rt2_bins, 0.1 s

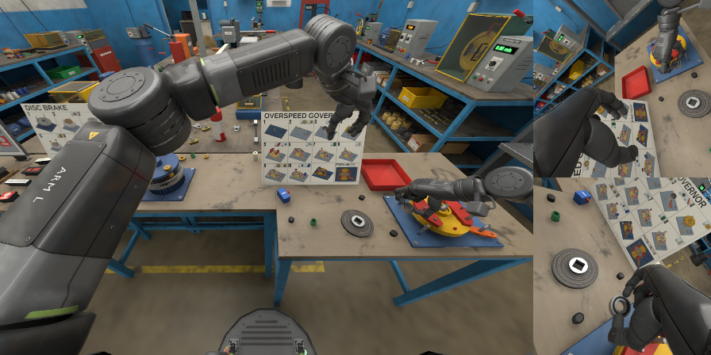R 403 -453 104, 1 0 -100, 81 58 1, 17, tips 17 24 107, 18 67 108, 6 45 62, -11 42 56, -22 42 51. L 483 -202 329, 14 3 -99, -33 94 -2, 51, tips 15 -14 125, 23 -80 126, 6 -80 126, -10 -40 66, -21 -39 60. Base. Head 0 45. Camera 73 -4 576, 71 0 -71, 0 -100 0

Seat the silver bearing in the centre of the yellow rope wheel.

0 131 106 130 128 128 123 250 128 128 128 128 128 128 128 128 128 128 128 128 128 128 128 128 128 128 128 128 128 120 128 128 128 128 128 128 128 128 128 128 128 128 128 128 128 128 128 128 128 128
